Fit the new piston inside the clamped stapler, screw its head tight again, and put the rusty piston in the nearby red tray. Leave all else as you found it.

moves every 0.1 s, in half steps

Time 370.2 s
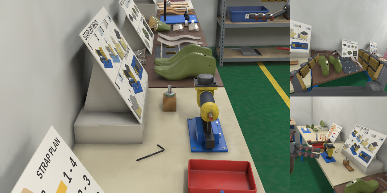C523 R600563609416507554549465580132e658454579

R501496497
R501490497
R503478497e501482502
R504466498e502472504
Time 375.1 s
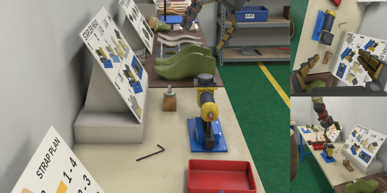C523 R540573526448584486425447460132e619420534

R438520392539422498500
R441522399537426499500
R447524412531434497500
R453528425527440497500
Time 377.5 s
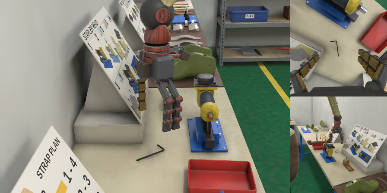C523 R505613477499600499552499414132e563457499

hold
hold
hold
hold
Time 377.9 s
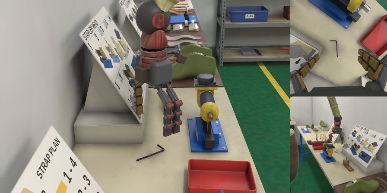C523 R505614476501600500555500417132e563459498

hold
R501498502
R501496502
R503494503
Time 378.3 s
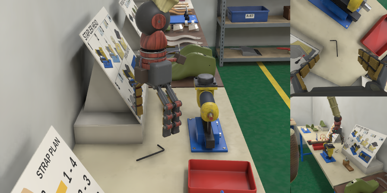C523 R504614476500600500555500417132e563460498

hold
hold
hold
R505504506500500500460
R507512510500500500460
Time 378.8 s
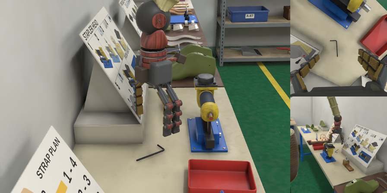C523 R504614476500600500555500417132e563459498

R511518515500500500460
R511518515
R511518515500498500460
R510518513500498500460
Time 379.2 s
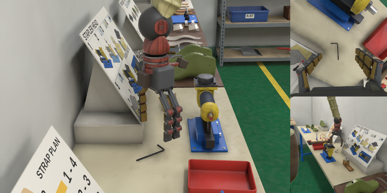C523 R506618479501600500555500417113e561462499

R510516513501500502460
R512518512501500502460
R511518510498500501460
R508518507498500501460
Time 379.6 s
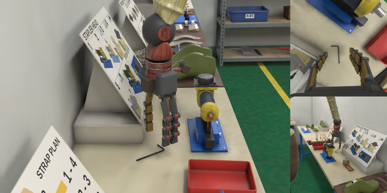C523 R508623481500600500556500417076e560464499

R505516506500500500460
R504514505500500500460
R503512503500500500460
R502512504500500500463
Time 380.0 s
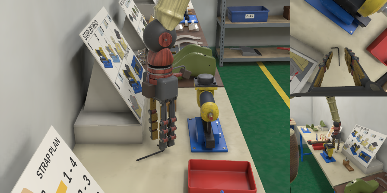C523 R508626482500600500556500417040e559466499

R502514504
R503516501
R503516501
R503512501
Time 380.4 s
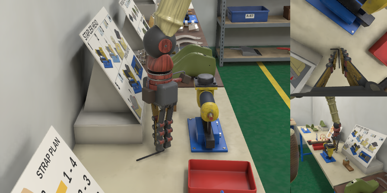C523 R508630482501600500556500417012e558470499

R503506503
hold
R503498501
hold
hold
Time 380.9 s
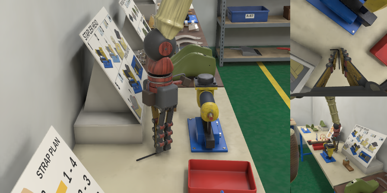C523 R508632482500600500556500417012e558471499

hold
hold
R503494503
R504494505
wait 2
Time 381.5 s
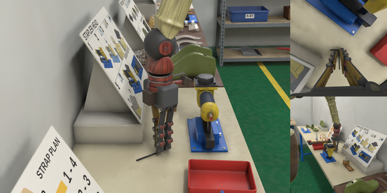C523 R509631482500600500556500417012e558470499

hold
hold
R500500500
R497504497
R497508499
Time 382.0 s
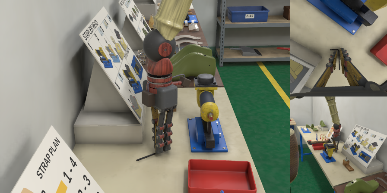C523 R508632481501600500556500417012e557471499

R500508500
R503508501
R503506501
R503496501
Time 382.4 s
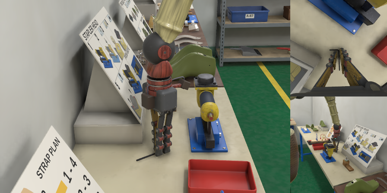C523 R508634481501600500556500417012e557473498

hold
hold
hold
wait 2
R501498502500500500488
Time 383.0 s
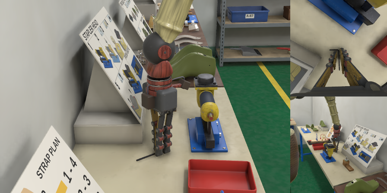C523 R508634481501600500556500417012e557473498

R501500502
hold
R501500502499500503500
hold
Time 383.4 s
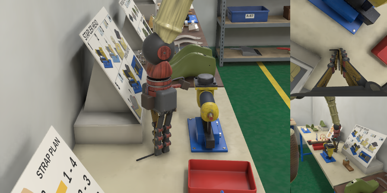C523 R508634481501600500556500417005e557473498

hold
hold
hold
R503472503
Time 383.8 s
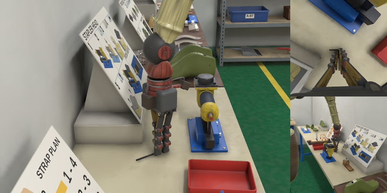C523 R508634481500600500556500417004e557473498

R503446503
R503422503500498500500
R510416508499494498500
R522408519500480500500
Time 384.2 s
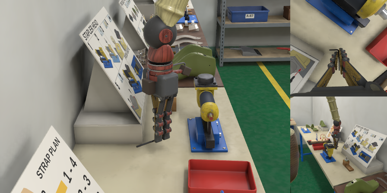C523 R508622482500600500557500418004e561462500

R534404531502468499500
R546400538502458499500
R551398545502452499500
R557404549502450499500
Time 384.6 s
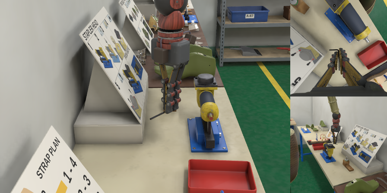C523 R516603489499600500577500436004e570443505

R562414553502450499500
R569428559501450497500
R574440565501450497500
R580454569502450499500
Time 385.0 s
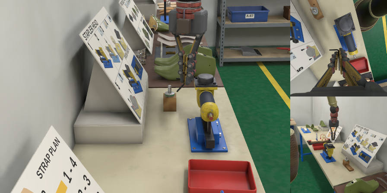C523 R529588500500600499594500465004e581428513

R582466570502452499500
R572478562502460499500
R554486546502472499500
R529492524502486499500
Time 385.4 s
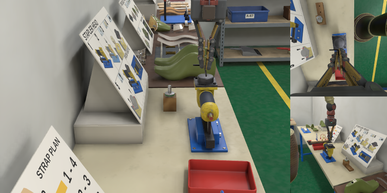C523 R543583512499600499600501492004e588420520

hold
R503498501
hold
R503496503500500500500
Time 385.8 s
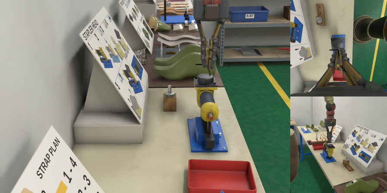C523 R544583512500600500600500494004e589419520

hold
hold
hold
hold
hold
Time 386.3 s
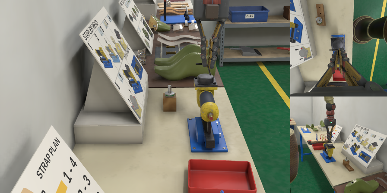C523 R544583512500600500600500494004e589419520

R502506523
R501516546500498500500
R502526563
R501528561
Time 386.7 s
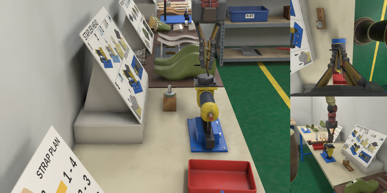C523 R544587521500600500600499495004e586421525

R501528546
R502524528
R503514512
hold
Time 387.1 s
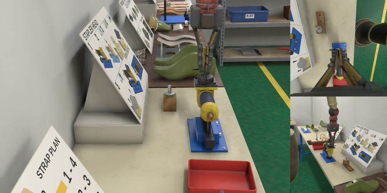C523 R544592526500600500600500495004e582425528

hold
hold
hold
R503500503
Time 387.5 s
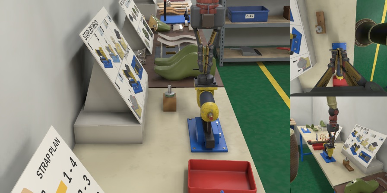C523 R544592526500600500600500495004e582425528

R503502503
R503506503
R503506501
R503496501
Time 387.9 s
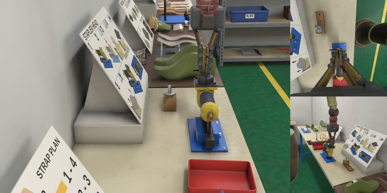C523 R544592526500600500600500495004e581425528

hold
hold
hold
hold
hold
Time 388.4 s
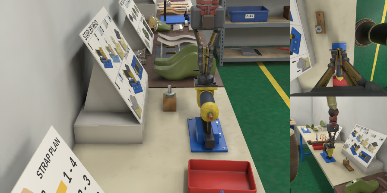C523 R544592526500600500600500495004e581425528

R503496503500500500510
R503496501500500500503
hold
hold
hold
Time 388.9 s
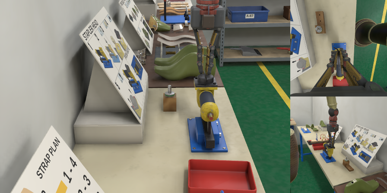C523 R544592526500600500600500495008e582425528

hold
hold
hold
hold
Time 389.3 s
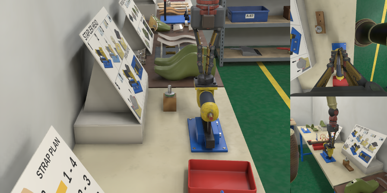C523 R544592526500600500600500495008e582425528

hold
R502500504498500501492
hold
hold
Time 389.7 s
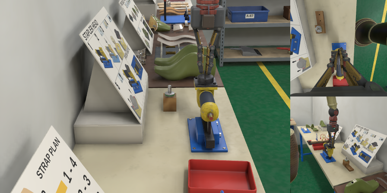C523 R544592526500600499600500495005e581425529

hold
hold
R503498501
hold
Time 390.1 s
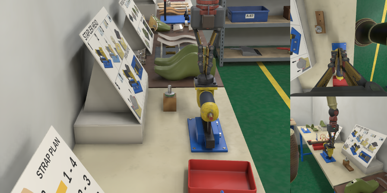C523 R544592526500600499600500495003e581425529

R503498501
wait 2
R502496510
R503496516
R502496514
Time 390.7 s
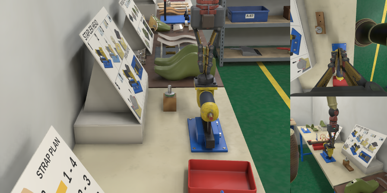C523 R544592527500600499600500495003e581425530

R503496507500500500510
R502496504500500500503
hold
R503496512
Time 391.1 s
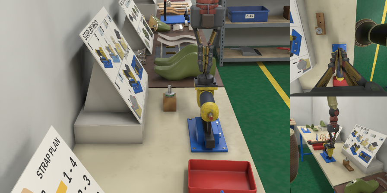C523 R544592528500600499600500495005e582425530

R503498521
R505504520
R502510510
R503512501
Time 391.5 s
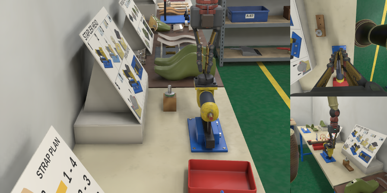C523 R545593531500600499600500495008e581426532

R502510499
hold
R501500502
hold
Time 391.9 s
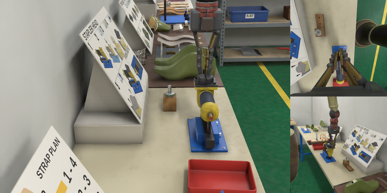C523 R544595530500600499600500495008e579427532

R503498503501500502492
hold
hold
hold
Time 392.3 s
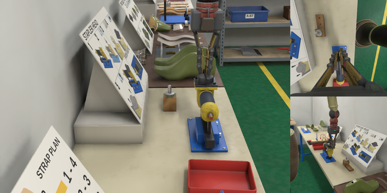C523 R545595530499600500600501495008e580427531

hold
hold
hold
hold
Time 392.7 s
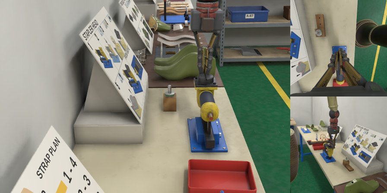C523 R544595530500600500600500495003e580427531

hold
hold
R501476502
R500460500500504500500
R494458492500520500500
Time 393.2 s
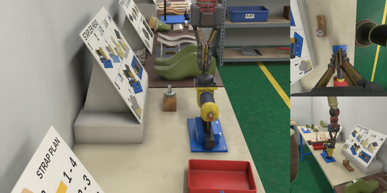C523 R544591530499600500600501493003e582424531

R487476482499540498500
R477486473499556498500
R476490471497562499500
R480492476498552501500
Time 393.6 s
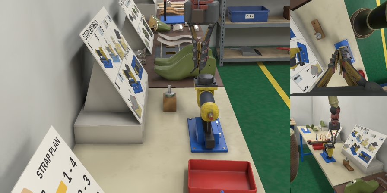C523 R540588525500600500590500457003e583424528

R489492485498538501500
R498494495498520501500
hold
hold
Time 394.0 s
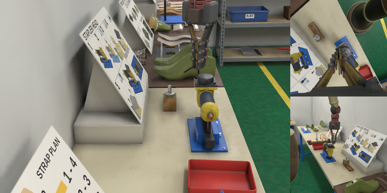C523 R539588523500600499584500446003e583424527

hold
hold
hold
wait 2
R501494502500514500500
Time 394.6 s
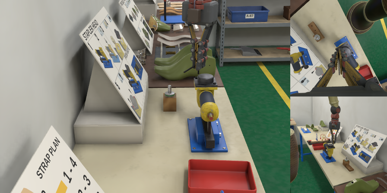C523 R539588523500600500584500446003e583424527

R502494504500532500500
R500494504500554500500
R501496506500572500500
R501496506498592501500
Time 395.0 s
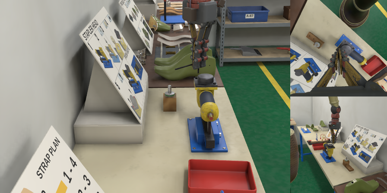C523 R538588524500600500556500417003e583424527

R501498506498606501500
R501498506497612499500
R501498506497612499500
R501498506498614501500
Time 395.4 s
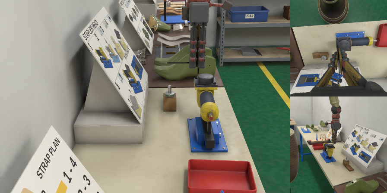C523 R538588525500600500483500401003e583424528

R501498506498614501500
R501498506498614501500
R501496506497614499500
R501496508498614501500
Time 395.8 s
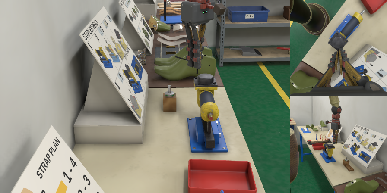C523 R538588526500600500418500443003e583424529

R501498508498612501500
R501498506498612501500
R500498504497610499500
R500496504498600501500
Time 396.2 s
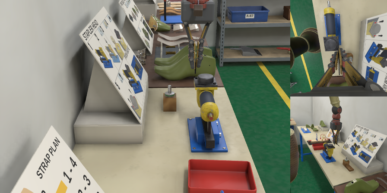C523 R537588527500600500401500515003e583424529

R501498506498584501500
R501496506500564500500
R502498504500544500500
R503496503500522500500
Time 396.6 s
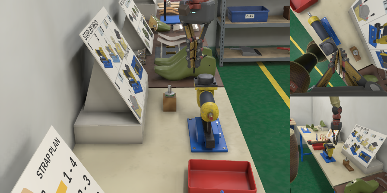C523 R537588527500600500415500553003e583424529

hold
R503496501
R501498502500500500500
hold
